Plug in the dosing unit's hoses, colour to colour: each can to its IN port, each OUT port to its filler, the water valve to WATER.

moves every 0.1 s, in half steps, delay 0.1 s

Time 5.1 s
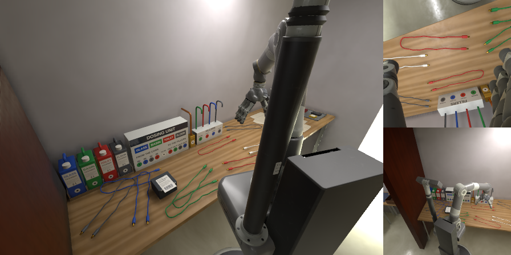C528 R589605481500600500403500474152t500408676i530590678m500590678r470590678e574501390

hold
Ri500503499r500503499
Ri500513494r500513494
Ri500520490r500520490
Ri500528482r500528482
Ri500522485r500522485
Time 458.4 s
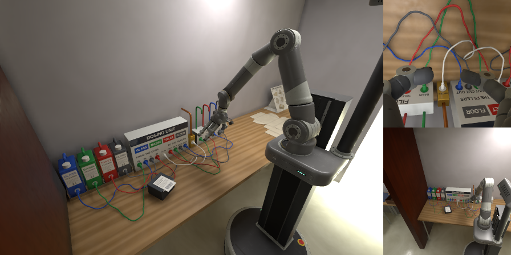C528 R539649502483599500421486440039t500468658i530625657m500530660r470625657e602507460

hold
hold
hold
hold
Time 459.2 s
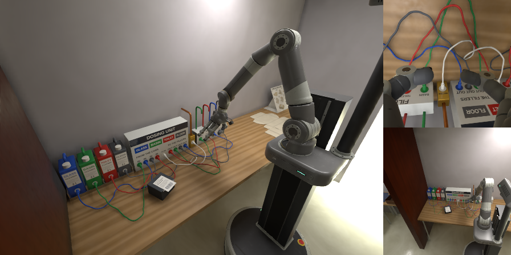C528 R539649502483599500421486440039t500468658i530625657m500530660r470625657e602507460

done
